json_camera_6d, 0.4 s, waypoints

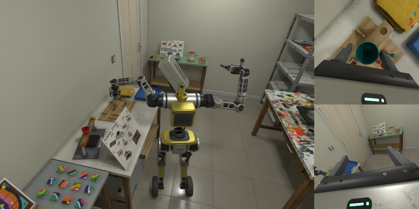R 624 -348 1651, -36 -44 82, 93 -5 37, 110. L -444 -99 1953, -17 53 83, 94 -17 30, 78. Base. Camera 1929, 3 -83 -55
{"right": {"position": [0.624, -0.348, 1.651], "rotation": [0.121, -0.895, -0.430, 0.926, -0.055, 0.374], "gripper": 0.110}, "left": {"position": [-0.444, -0.099, 1.953], "rotation": [-0.299, -0.833, 0.465, 0.938, -0.167, 0.302], "gripper": 0.078}, "base": [0.000, 0.000, 0.000]}

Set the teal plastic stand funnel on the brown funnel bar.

{"right": {"position": [0.624, -0.348, 1.650], "rotation": [0.121, -0.895, -0.430, 0.926, -0.054, 0.374], "gripper": 0.110}, "left": {"position": [-0.444, -0.099, 1.953], "rotation": [-0.301, -0.833, 0.464, 0.936, -0.167, 0.309], "gripper": 0.052}, "base": [0.000, 0.000, 0.001]}
